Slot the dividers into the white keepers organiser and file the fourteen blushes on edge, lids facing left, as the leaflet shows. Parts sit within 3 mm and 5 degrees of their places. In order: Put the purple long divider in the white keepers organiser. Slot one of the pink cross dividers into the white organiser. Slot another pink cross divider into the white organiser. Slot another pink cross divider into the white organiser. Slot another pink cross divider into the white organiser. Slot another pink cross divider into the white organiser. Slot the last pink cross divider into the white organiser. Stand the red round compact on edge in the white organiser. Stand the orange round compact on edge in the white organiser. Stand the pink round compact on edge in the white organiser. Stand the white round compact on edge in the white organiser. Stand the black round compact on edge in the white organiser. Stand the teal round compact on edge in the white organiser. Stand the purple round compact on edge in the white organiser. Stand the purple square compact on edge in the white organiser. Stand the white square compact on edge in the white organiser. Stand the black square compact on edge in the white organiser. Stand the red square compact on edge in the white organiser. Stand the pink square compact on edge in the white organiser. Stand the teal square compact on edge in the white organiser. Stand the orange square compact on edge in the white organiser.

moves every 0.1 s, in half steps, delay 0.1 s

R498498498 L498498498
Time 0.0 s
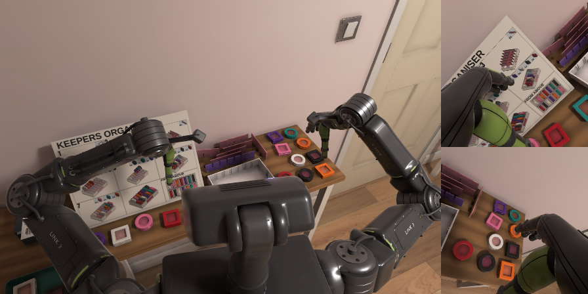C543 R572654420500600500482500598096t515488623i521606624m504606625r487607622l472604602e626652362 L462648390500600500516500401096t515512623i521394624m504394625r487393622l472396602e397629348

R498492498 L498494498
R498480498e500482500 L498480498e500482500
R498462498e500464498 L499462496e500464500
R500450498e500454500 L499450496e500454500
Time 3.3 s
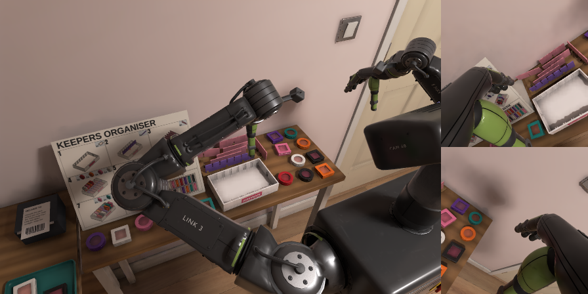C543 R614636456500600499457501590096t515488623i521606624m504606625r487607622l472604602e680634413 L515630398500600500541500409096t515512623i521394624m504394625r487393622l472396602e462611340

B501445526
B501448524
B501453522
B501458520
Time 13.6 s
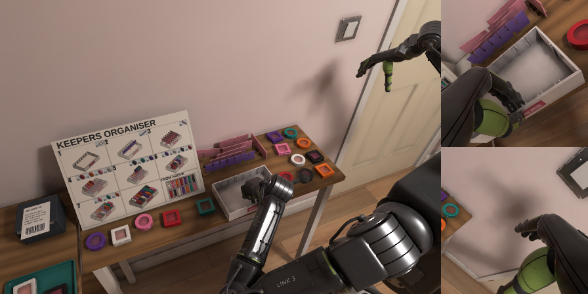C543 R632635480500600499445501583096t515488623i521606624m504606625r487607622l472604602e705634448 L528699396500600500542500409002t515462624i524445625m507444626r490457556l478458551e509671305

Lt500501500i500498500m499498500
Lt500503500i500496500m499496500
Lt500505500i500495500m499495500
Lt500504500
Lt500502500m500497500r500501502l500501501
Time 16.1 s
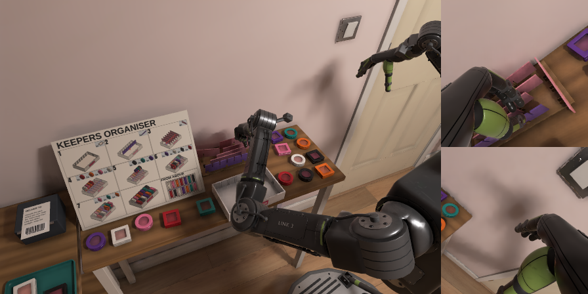C543 R632635480500600499445501583096t515488623i521606624m504606625r487607622l472604602e705634448 L524687453499600499538500407008t515465624i524442626m506442626r490459566l479461559e519666360

hold
hold
L498508498
L498518498e497504494
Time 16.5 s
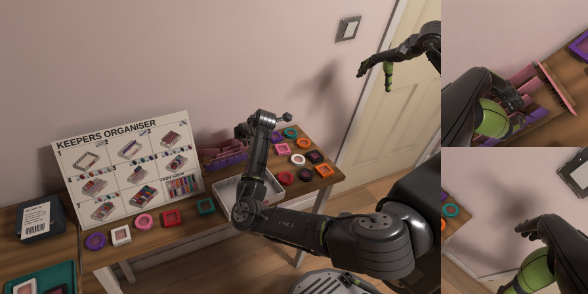C543 R632635480500600499445501583096t515488623i521606624m504606625r487607622l472604602e705634448 L524687453499600500538500407008t515465624i524442626m506442626r490459566l479461559e519666360

L499530496
L499534496
L499532496
L498524498
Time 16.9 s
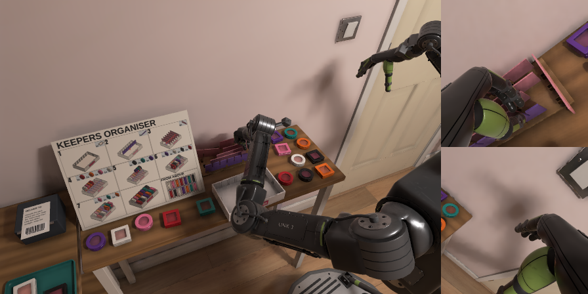C543 R632635480500600499445501583096t515488623i521606624m504606625r487607622l472604602e705634448 L524693453499600500538500407008t515465624i524442626m506442626r490459566l479461559e519669358

L498518498
L500512498
hold
hold
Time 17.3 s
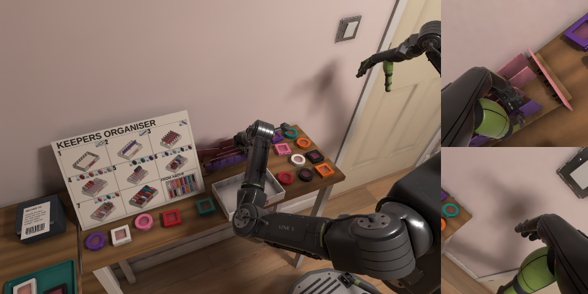C543 R632635480500600499445501583096t515488623i521606624m504606625r487607622l472604602e705634448 L524698453499600500538500407008t515465624i524442626m506442626r490459566l479461559e520670357

Lt500496501i500506500m500506500
hold
Lt500495500i500506500m500506500
Lt500497499i499502499m500502499
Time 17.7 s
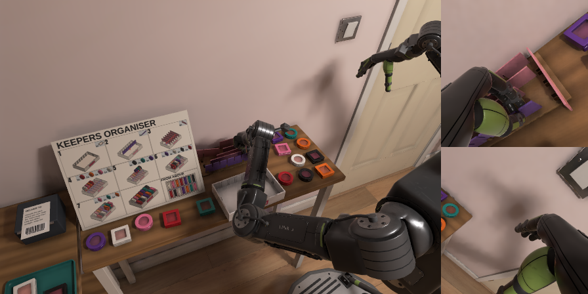C543 R632635480500600499445501583096t515488623i521606624m504606625r487607622l472604602e705634448 L524698453499600500538500407002t515463625i524446626m506446626r490459566l479461559e520671357

Lt500493497i499503498m500503498l500500499
Lt501489496i499505498m499504497r500500497l500500498
Lt501487496i499506498m499505497l501500497
Lt501491497i499505498
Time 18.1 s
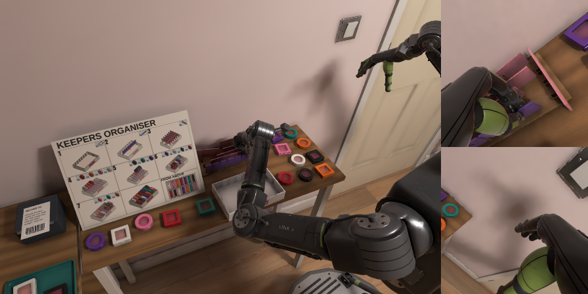C543 R632635480500600499445501583096t515488623i521606624m504606625r487607622l472604602e705634448 L524698453499600500538500407000t515460624i524447625m506447625r491459565l479461558e520670357

Lr499500497l501499497
hold
Lr500500497l500500498
Lt502490497r500499497l500500498
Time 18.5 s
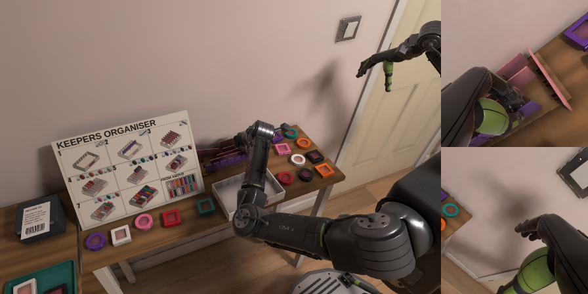C543 R632635480500600499445501583096t515488623i521606624m504606625r487607622l472604602e705634448 L524698453499600500538500407000t515460624i524447625m506447625r490460561l479460555e520670357

L499492496l500500498
L499486496i498506498r500499497l500499498
L500472498
L501456496
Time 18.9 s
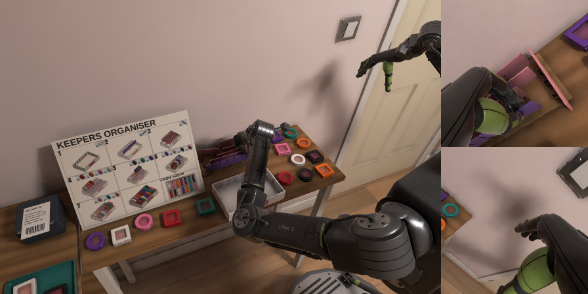C543 R632635480500600499445501583096t515488623i521606624m504606625r487607622l472604602e705634448 L524697453499600500538500407000t515459624i524447625m506447625r490459558l479460553e519670357

L503442490t501490496m500506497r499499499l500499499
L507436477
L519448448498498500500
L530464423
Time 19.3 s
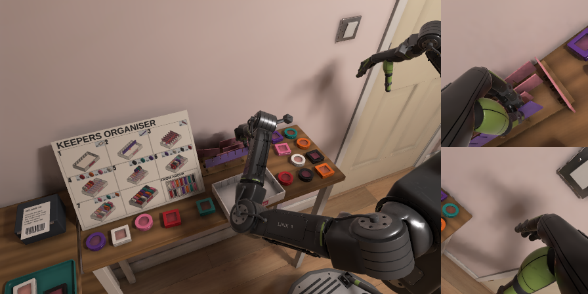C543 R632635480500600499445501583096t515488623i521606624m504606625r487607622l472604602e705634448 L525686451499600500538501407000t515460624i524447625m506447625r490458556l478459551e517667358

L536476408500498498500
L537478404500496498500e480510451
L535480406
L531482415496498497500
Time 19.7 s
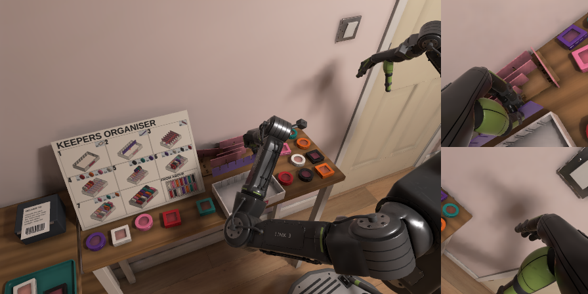C543 R632635479500600499445501583096t515488623i521606624m504606625r487607622l472604602e705634448 L532679433499600501540501408000t515461624i524447625m506447625r490458556l478459551e513669349

L525486437496498497500
L515490462
L509496481
hold
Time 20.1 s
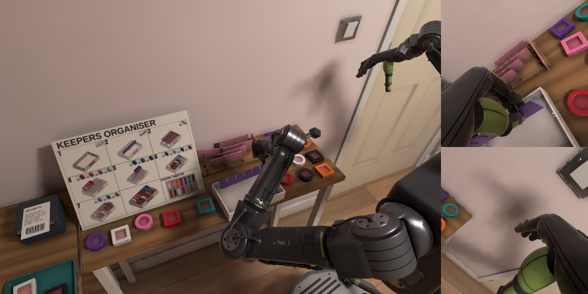C543 R632635480500600499445501583096t515488623i521606624m504606625r487607622l472604602e705634448 L537676419500600500542500409000t515461624i524447625m506447625r490458556l478459551e511670343

hold
hold
L500500498
L500504498
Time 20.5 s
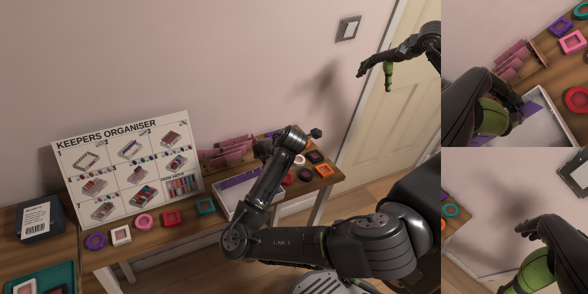C543 R632635480500600499445501583096t515488623i521606624m504606625r487607622l472604602e705634448 L538676419500600500541499409000t515461624i524447625m506447625r490458556l478459551e511670343

L500508498502500502500
L501508496502498502500
L501508496
L500510498
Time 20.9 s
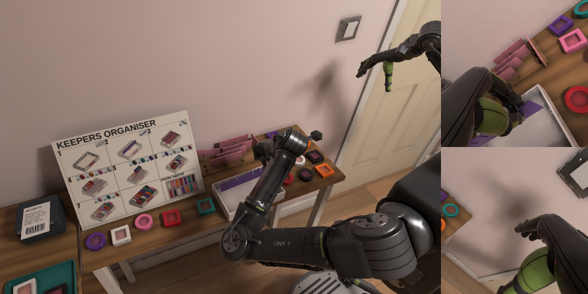C543 R632635480500600499445501583096t515488623i521606624m504606625r487607622l472604602e705634448 L538678419499600500542500409000t515461624i524447625m506447625r490458556l478459551e512671342

L500510498500500502500
L500510498
L500510498502498502500
L500510498
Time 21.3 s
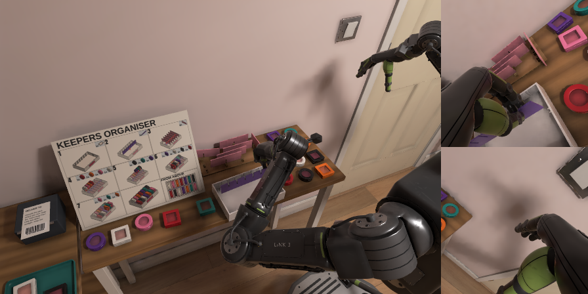C543 R632635480500600499445501583096t515488623i521606624m504606625r487607622l472604602e705634448 L538681419498600500542501409000t515461624i524447625m506447625r490458556l478459551e512672341

L500508498
L500508498500500502500
L500510498502498502500
L500510498502498502500
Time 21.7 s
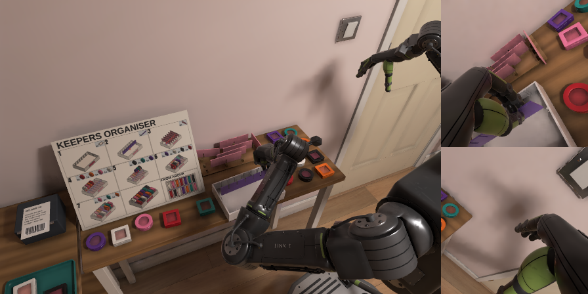C543 R632635480500600499445501583096t515488623i521606624m504606625r487607622l472604602e705634448 L538683419497600501543502410000t515461624i524447625m506447625r490458556l478459551e513673340

L500510498
L500508498
L500510498
L500510498
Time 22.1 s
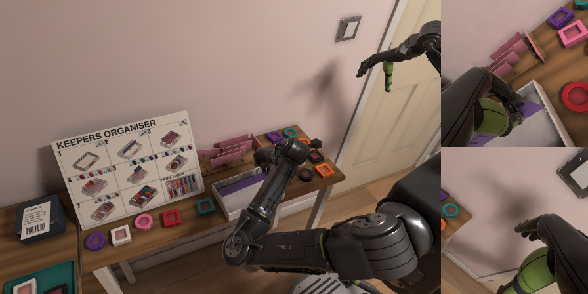C543 R632635480500600499445501583096t515488623i521606624m504606625r487607622l472604602e705634448 L538686419496600501544503410000t515461624i524447625m506447625r490458556l478459551e513674339

L500510498
L498508498
L498506498500498502500
L498506498499500504500
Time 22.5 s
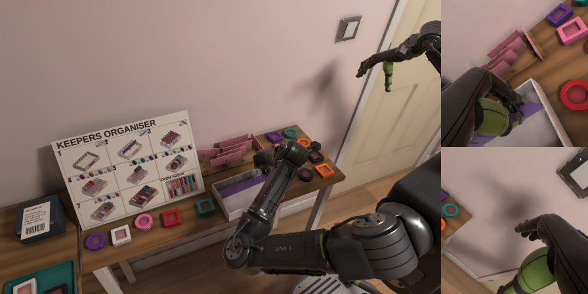C543 R632635480500600499445501583096t515488623i521606624m504606625r487607622l472604602e705634448 L538688419496600501544503410000t515461624i524447625m506447625r490458556l478459551e514675338

L500506498499500504500
L500508498499500504500
L502508498497500504500
L502510498
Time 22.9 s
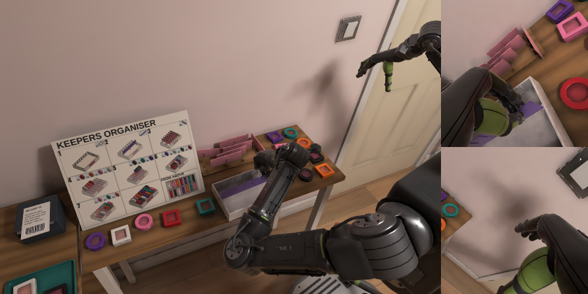C543 R632635480500600499445501583096t515488623i521606624m504606625r487607622l472604602e705634448 L538690419493600500544503410000t515461624i524447625m506447625r490458556l478459551e514675338

L500510498500500502500
L500510498
L501510496
L501510496
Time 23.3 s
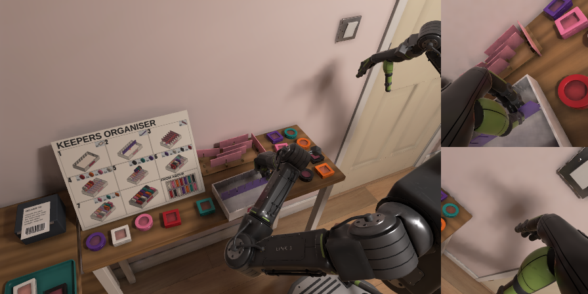C543 R632635480500600499445501583096t515488623i521606624m504606625r487607622l472604602e705634448 L538693419492600499544503410000t515461624i524447625m506447625r490458556l478459551e515676338

L498508498
L498508498
L500510498
L500510498
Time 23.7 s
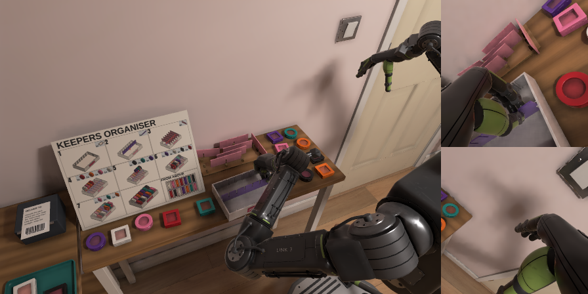C543 R632635480500600499445501583096t515488623i521606624m504606625r487607622l472604602e705634448 L538695419492600499544503410000t515461624i524447625m506447625r490458556l478459551e515677337

L500508498
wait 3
Lt501493498i499503499m500504498
Lt500498500i500501500m500501500
Lt500502500i500498500m500498500
Lt500503500i500497500m500496500
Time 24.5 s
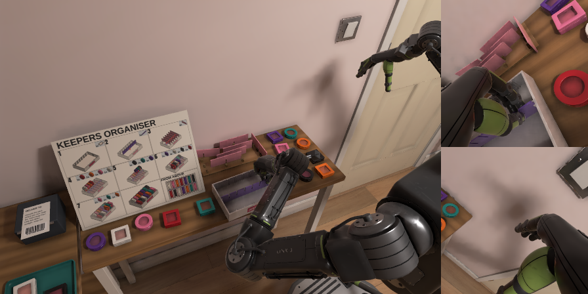C543 R632635480500600499445501583096t515488623i521606624m504606625r487607622l472604602e705634448 L538697419492600499544503410000t515462625i524447626m507446626r490458556l478459551e515678336

Lt500505499i500495499m500495499
Lt500504500i500496500
Lt500502500i500496500m500497500r500500502l500500503
Lr500502506l500501503
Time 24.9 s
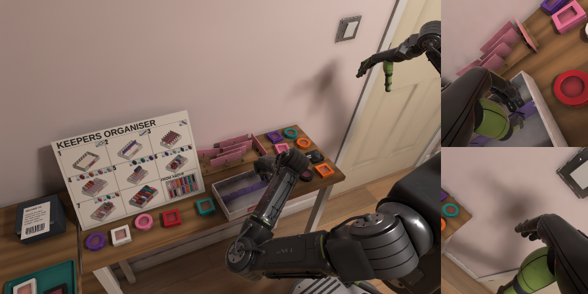C543 R632635480500600499445501583096t515488623i521606624m504606625r487607622l472604602e705634448 L538697419492600499544503410009t515466624i524442625m507441625r490458556l478459551e515678336

Lr500500505l501502506
L500492498r500500503
L498482500r500500502l500500503
L489466505500502500500r500500502l500500502
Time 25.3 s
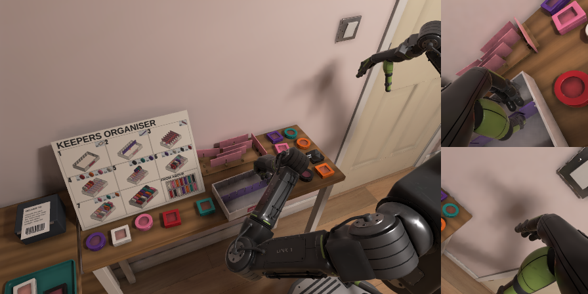C543 R632635480500600499445501583096t515488623i521606624m504606625r487607622l472604602e705634448 L538696419492600499544503410011t515466624i524440625m507440625r490458562l479461557e515678336

L474458517500504498500i500501500r500500502
L449470538500510498500r500500502
L428484555501516496500t500499500m500501500r500501502l501500501
L417490564501516496500t501494498i500502499m499503499r500501501l501500500e480468512
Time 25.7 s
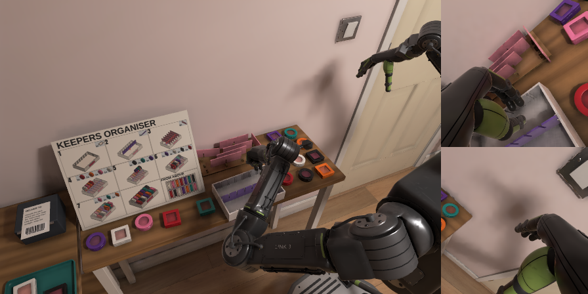C543 R632635480500600499445501583096t515488623i521606624m504606625r487607622l472604602e705634448 L530689426493600499539502408010t515466624i524441625m507440625r490459565l478461559e513674339

L413492563503516496500t500499500i500501500m499500500r500501501l500500501
L413492563503516496500t500496499i500502499m500502499r501500500l500500499
L413492565503516496500t500492498i499504499m500504499r500500497l500500498
L415490565502518498500t501488496i499506498m500506498l501500497
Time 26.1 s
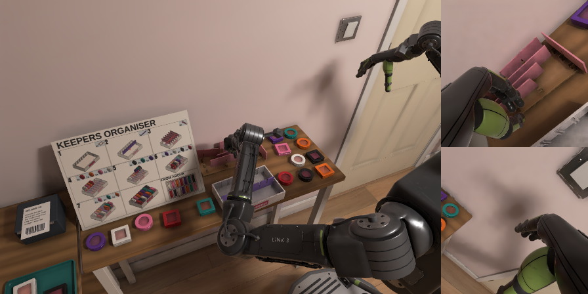C543 R632635480500600499445501583096t515488623i521606624m504606625r487607622l472604602e705634448 L512688440497600500528501404005t515462623i524443625m506442624r490460565l478461559e510667344

L415490563502518498500t500504501i500498501m500498501r499500500l501500500
L417490562502516498500r500500502l500500502
L426492555502512498500l500500502
L446494539502510498500r500500502
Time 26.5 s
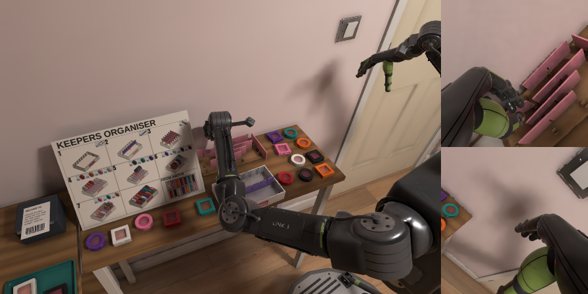C543 R632635480500600499445501583096t515488623i521606624m504606625r487607622l472604602e705634448 L494686454499600500515500401005t515463624i523442625m506442625r490460565l479461559e511658356

L469496522r500500501l500500501
L487498508
L496498499502500502500
hold
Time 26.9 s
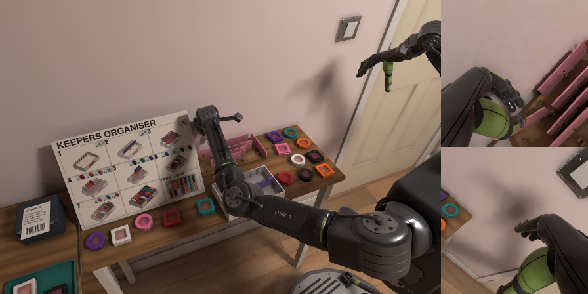C543 R632635480500600499445501583096t515488623i521606624m504606625r487607622l472604602e705634448 L489686459500600501512501401008t515464624i523442625m506441625r490460566l478461560e513652364

hold
L498506498504500501500
L499514496508500501500
L499524494514502500500
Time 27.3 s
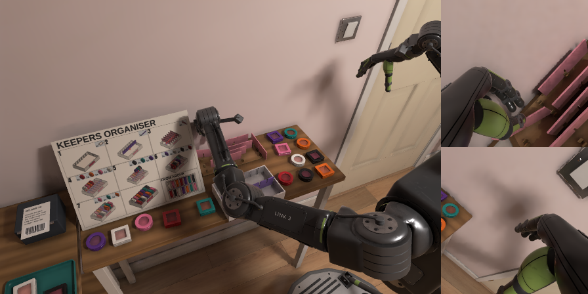C543 R632635480500600499445501583096t515488623i521606624m504606625r487607622l472604602e705634448 L488687459499600503511503401008t515464624i523442625m506441625r490460566l478461560e513653363

L497530492520502501500
L497530494516500502500
L499526496508500501500
L500520498504500501500
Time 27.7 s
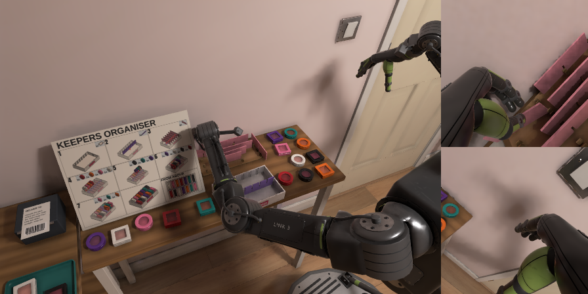C543 R632635479500600499445501583096t515488623i521606624m504606625r487607622l472604602e705634448 L488694458498599514511514402008t515464624i523442625m506441625r490460566l478461560e513660357

L500518498
L500514498
L500508498
L500502498
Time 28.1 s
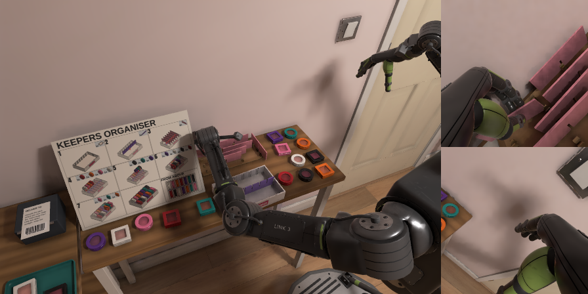C543 R632635480500600499445501583096t515488623i521606624m504606625r487607622l472604602e705634448 L488698458498599515511515402008t515464624i523442625m506441625r490460566l478461560e513663356

hold
Lt500496500i500504500m500505500
hold
Li500505500m500505500
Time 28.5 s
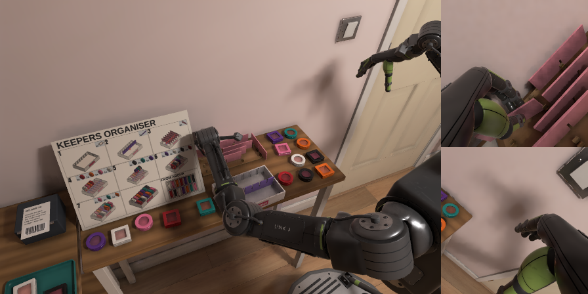C543 R632635480500600499445501583096t515488623i521606624m504606625r487607622l472604602e705634448 L488698458498599515511515402004t515463624i523444625m506444625r490460566l478461560e514663356

Lt500497500i500505500m500505500
Lt500497499i500501499m500501499
Lt501493497i499502498m500502498r500500498l501500498
Lt501488496i499503498m499503497r500500497
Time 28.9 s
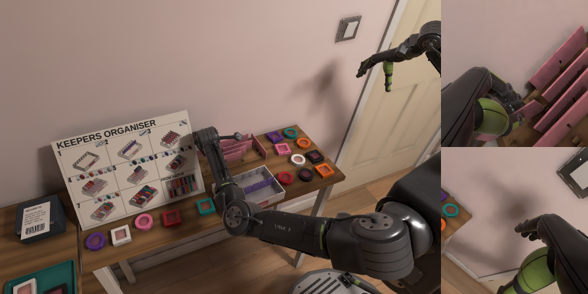C543 R632635480500600499445501583096t515488623i521606624m504606625r487607622l472604602e705634448 L488698458498599515511515402000t515462624i524447625m506447625r490460566l478461560e514663356

Lt501490496l501499497
Lt501491497i499505498m500505498r500500497
Lm500505498r500500497l501500498
Ll500500498
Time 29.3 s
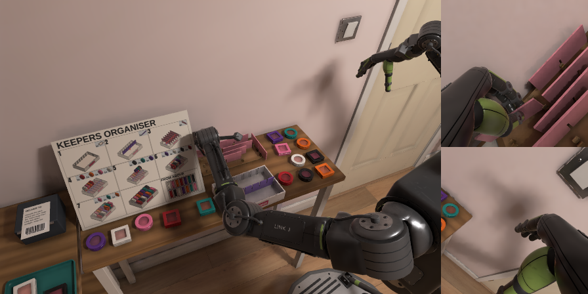C543 R632635480500600499445501583096t515488623i521606624m504606625r487607622l472604602e705634448 L488698458498599515511515402000t516460623i524446625m506446625r490460562l479460556e514663356

L501496496r500500497l500500498
L501490496
L501484496r500499497l500499498
L500466498
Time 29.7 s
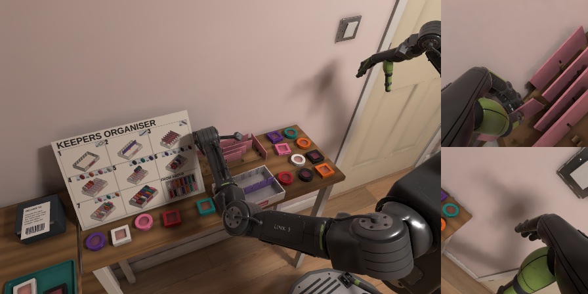C543 R632635480500600499445501583096t515488623i521606624m504606625r487607622l472604602e705634448 L488697458498599515511515402000t515460624i523446625m506446625r490460559l479460554e513663356

L501452494
L504444484498506500500r500499498l500499498
L508444473498514500500
L512460457498524502500
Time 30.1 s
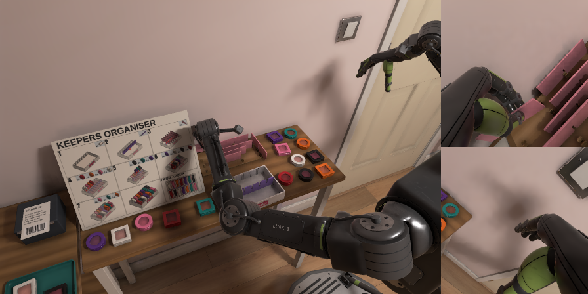C543 R632635480500600499445501583096t515488623i521606624m504606625r487607622l472604602e705634448 L488687456498599514508514401000t515460624i523446625m506446625r490459557l478459552e511660355

L518480444496534501500r499499499
L519488436496538501500
L519490432496538501500e479498457
L521492432494538501500e481496459
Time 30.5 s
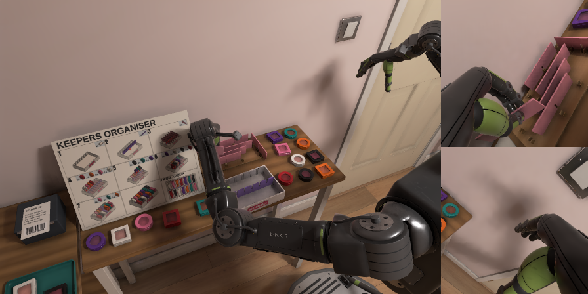C543 R632635480500600499445501583096t515488623i521606624m504606625r487607622l472604602e705634448 L492682444500599513483512402000t515460624i523446625m506446625r490458556l478458551e507659348

L521492432494538501500e485496464
L521494432494540501500
L521496432496540499500
L521500432496540499500
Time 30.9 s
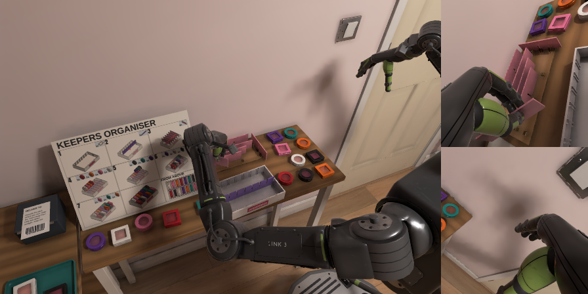C543 R632635480500600499445501583096t515488623i521606624m504606625r487607622l472604602e705634448 L497681430501600509456508411000t515460624i523446625m506446625r489458556l478458551e504659339

L521500432494538501500
L521502434494538501500
L521504434494538501500
L523504434494540501500
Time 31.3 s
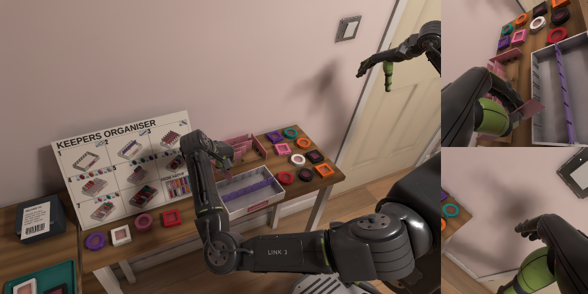C543 R632635479500600499445501583096t515488623i521606624m504606625r487607622l472604602e705634448 L501682416501600505432505427000t515460624i523446625m506446625r489458556l478458551e502659331

L523506432494538501500
L521506434496536501500
L518506440496534499500
L514504455496526499500
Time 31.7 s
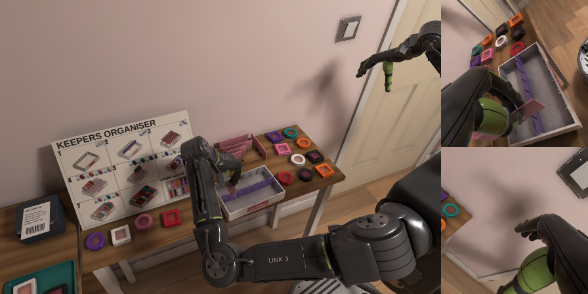C543 R632635479500600499445501583096t515488623i521606624m504606625r487607622l472604602e705634448 L506683402500600502414501448000t515460624i523446625m506446625r489458556l478458551e501659324

L510502471496518499500
L506500487
hold
hold
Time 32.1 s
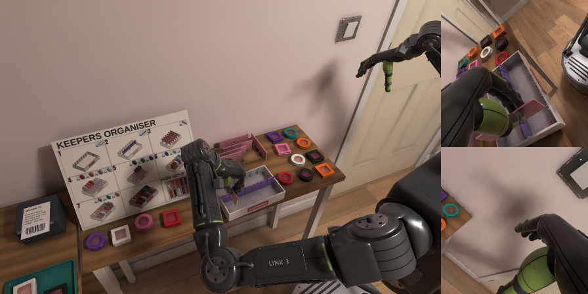C543 R632635480500600499445501583096t515488623i521606624m504606625r487607622l472604602e704634448 L507684396500600500409500458000t515460624i523446625m506446625r489458556l478458551e501659321

L500498498
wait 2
L500500498500500498500
L500502500501502494500
L500504500501502492500
L500506500501502490500
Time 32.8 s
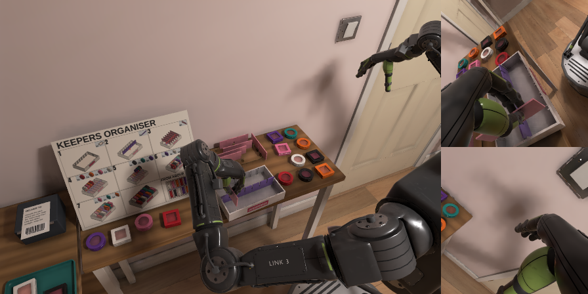C543 R632635479500600499445501583096t515488623i521606624m504606625r487607622l472604602e704634448 L507684396503600500409502458000t515460624i523446625m506446625r489458556l478458551e501659322

L502506498501502490500
L502508498501500492500
L500510498501500496500
L500510498
